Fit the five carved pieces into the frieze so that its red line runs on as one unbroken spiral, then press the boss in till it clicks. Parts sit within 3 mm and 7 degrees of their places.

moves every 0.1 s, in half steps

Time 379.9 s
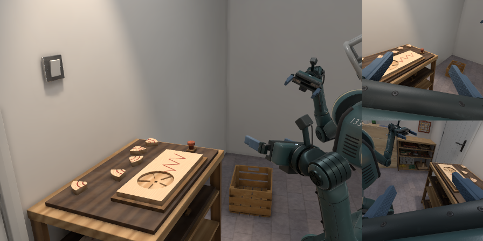C518 R621575573439517423423462552110e674638610 L553578443469507595594521529110e595644400

hold
R500498500 L500498500
R500490500e500490500 L500490500e500490500
R500480500e500480500 L500480500e500480500
R500470500e500470498 L500470500e502470500
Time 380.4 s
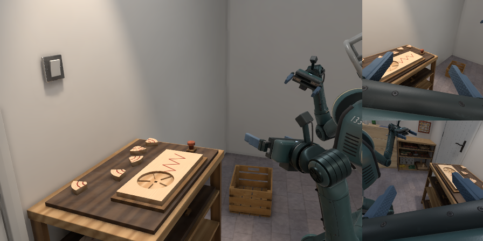C518 R621572573439517423423462552110e674635610 L553576443470507595594521529110e595642400

R500464500e500464498 L500464500e502462500
R500454500e500456502 L500454500e498456500
R500448500e499448508 L500448500e494450496
R500452500e500452504 L500452500e496454496
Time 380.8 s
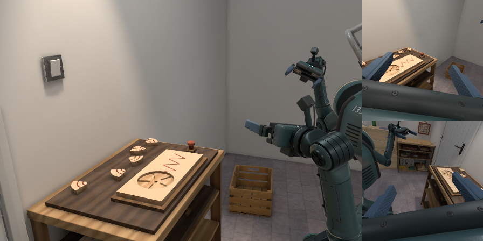C518 R621562573439517423423462552110e674626611 L553566443470507595594521528110e594632400

R500456500e500456502 L500456500e498456498
R500462500e500462498 L500462500e500462502
R500460500e500460500 L500460500e500460502
R500460500e500460500 L500460500e500460500
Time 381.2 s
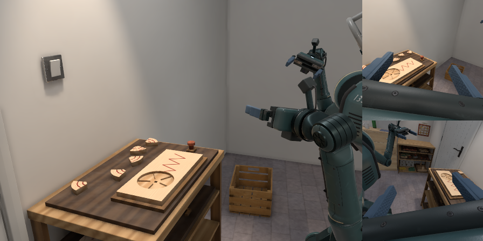C518 R621553573439517423423462552110e674617611 L553557443470507595594521528110e594623399

R500460500e500460500 L500460500e500460500
R500462500e500462498 L500462500e502462500
R500460500e500460500 L500460500e500460500
R500460500e500460500 L500460500e500460500
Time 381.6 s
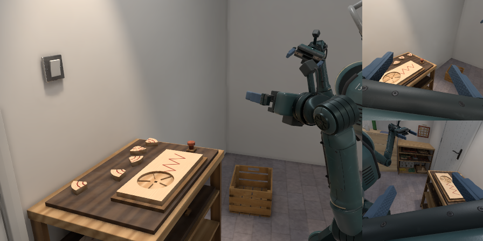C518 R621545573439517423423462552110e674608611 L553548443469507595594521529110e594615399

R500458500e500458500 L500458500e500458500
R500460500e500460498 L500460500e502460500
R500460500e500460498 L500460500e500460500
R500460500e500460500 L500460500e500460500
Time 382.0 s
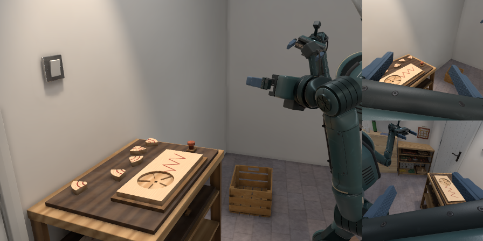C518 R621535573439517423423462552110e674599611 L553539443469507595594521529110e594606399

R500460500e500460500 L500460500e500460500
R500460500e500460500 L500460500e500460500
R500460500e500460500 L500460500e500460500
R500460500e500460500 L500460500e500460500
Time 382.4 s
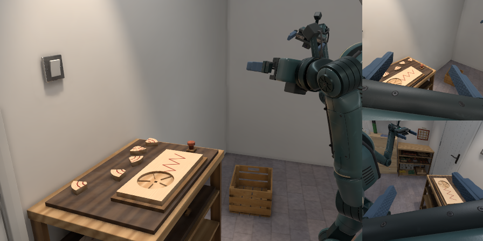C518 R621527573439517423423462552110e674590611 L553530443469507595594521529110e594597399

R500460500e500462498 L500460500e500460502
R500460500e500460498 L500460500e500460502
R500462500e500462498 L500462500e502460502
R500468500e500468494 L500468500e506466502
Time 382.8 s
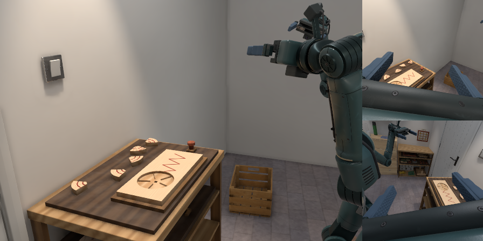C518 R621518573439517423423462552110e674581611 L553522443470507595594521528110e594588400

R500476500e501476492 L500476500e506474504
R500486500e500486496 L500486500e504484502
hold
hold
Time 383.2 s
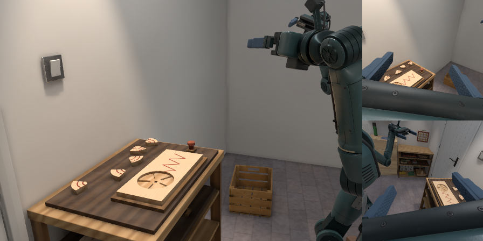C518 R621515573439517423423462552110e674578610 L553518443469507595594521529110e595584400

hold
B504500504
B511501514
B521501526
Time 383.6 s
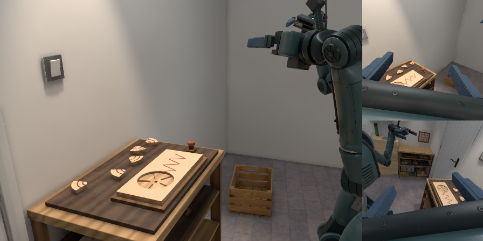C518 R616515572441517421422462550110e670578611 L552518441467507594593521531110e594584399

B530502537
B539503547
B546504556
B551505563
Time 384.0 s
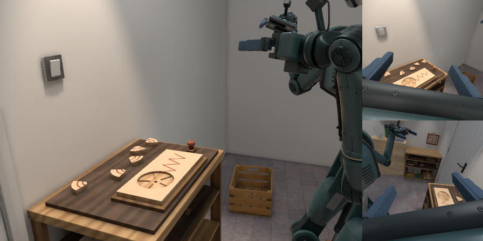C518 R586515566454517413415462538110e638578613 L542518427453507588587521545110e592584393

B556506570
B560507574
B563507578
B563507578
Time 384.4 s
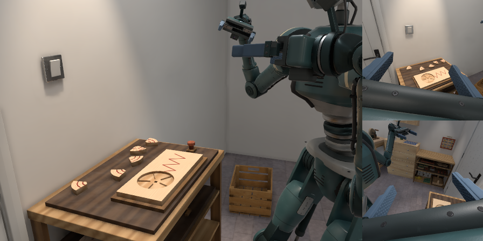C518 R544515549475517405409462517110e585578606 L532518403434507575575521563110e589584381

B562507577
B560507575
B557506570
B551505563
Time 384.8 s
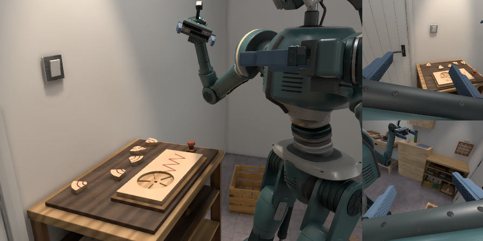C518 R508515523496517402407462497110e535578587 L529518378419507559559521578110e589584369

B546504557
B539503548
B530502538
B521502527
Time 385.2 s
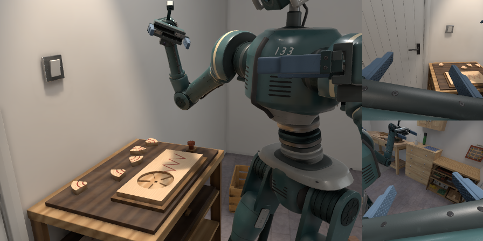C518 R489515503510517402409462484110e504578569 L529518363412507547548520585110e590584361

L504498502 B512501515
hold
hold
hold
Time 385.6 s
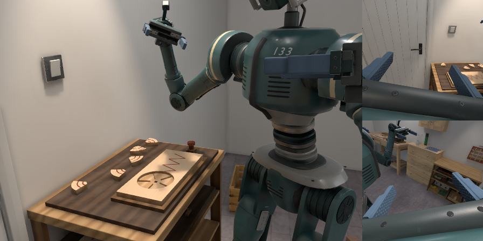C518 R488515501511517402409462483110e499578565 L530518361412507546546521586110e591584360

hold
hold
hold
hold
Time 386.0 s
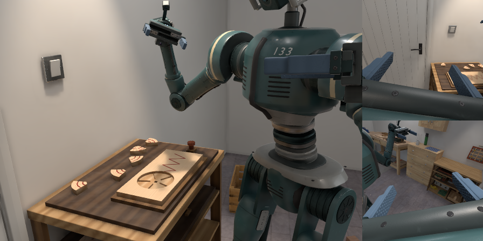C518 R487515501511517402409462483110e499578565 L530518361412507546546521586110e591584360

R500484494492496497461
R501468488484492493500
R499448484475490488500
R495428482465488484500
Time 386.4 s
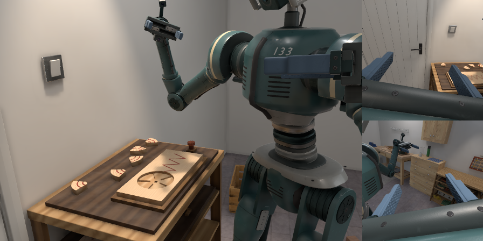C518 R487508499516505402408465483087e497577564 L530518361411507546546521586110e591584360

R485408481455486477500
R471396484448486471500
R452398491444490464500
R436408496447496458500
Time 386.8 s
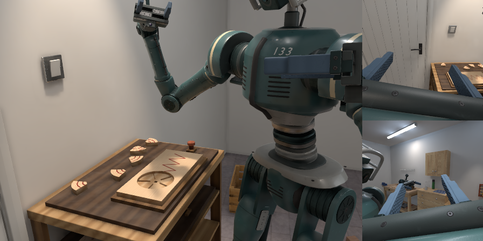C518 R479485495521461410403481485071e491577558 L530518361411507546546521586110e591584360

R416422501451502453500
R402438504455506449500
R385460505457510445500
R375482504464514444500
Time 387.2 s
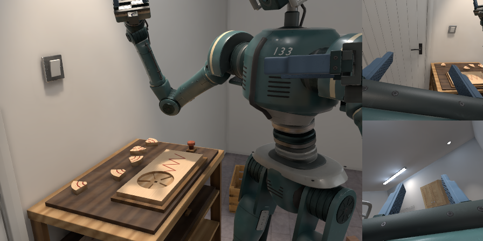C518 R457474496496431428402515491071e489578553 L530518361411507546546521586110e591584360

R370506502470516442500
R370528502476518442500
R376550500484520443500
R382566498490522443500
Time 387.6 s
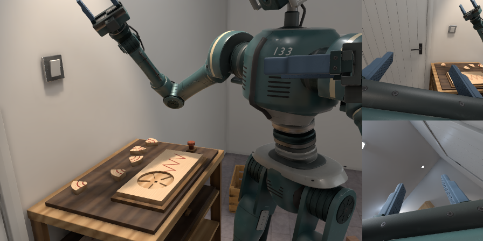C518 R430481496457431442415553498071e492574562 L530518361411507546546521586110e591584360

R394578495493522445500
R402592496495520448500
R410604496499520448500
R420612497505520448500
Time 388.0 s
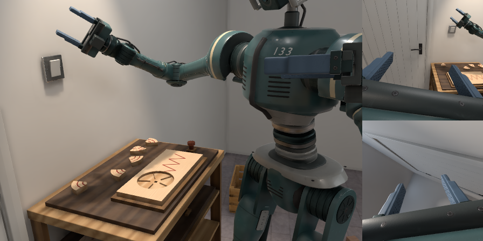C518 R412498495430448451438578506071e494555576 L530518361411507546546521586110e591584360

R432616500507520450500
R444620502509520452500
R456624501511518453500
R466628502513516453500
